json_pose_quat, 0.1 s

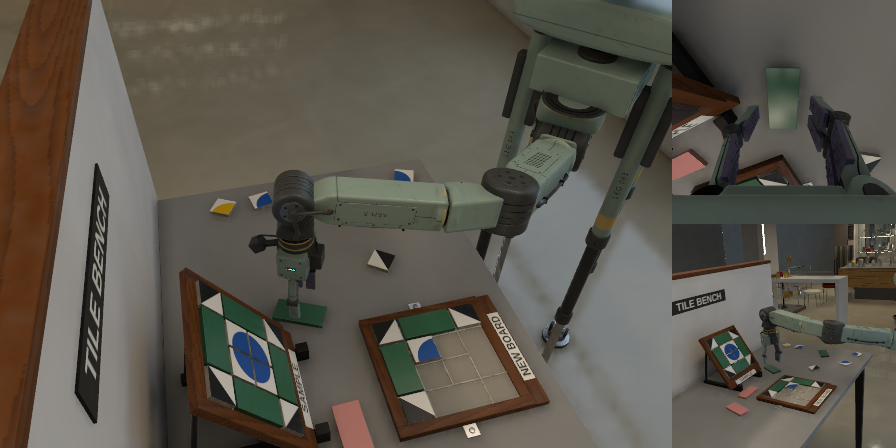R 827 -249 57, 0 -1 -100, -90 -43 0, 63. Base. Camera 1327 211 885, -58 -44 -69, -60 80 0
{"arm": {"position": [0.827, -0.249, 0.057], "rotation": [0.002, 0.844, -0.536, 0.002], "gripper": 0.063}, "base": [0.000, 0.000, 0.000]}

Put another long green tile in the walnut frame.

{"arm": {"position": [0.827, -0.250, 0.047], "rotation": [0.002, 0.842, -0.540, -0.002], "gripper": 0.056}}
